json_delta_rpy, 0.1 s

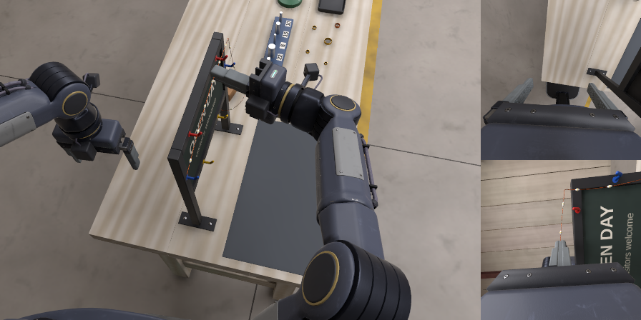R 564 -150 369, 34 94 0, 0 0 -100, 0. L 440 71 219, 0 0 -100, 0 -100 0, 110. Camera 104 -269 924, 46 9 -88, 14 -99 -2

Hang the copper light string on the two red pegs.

{"right": {"position": {"x": 0.7, "y": 2.8, "z": -5.8}}}
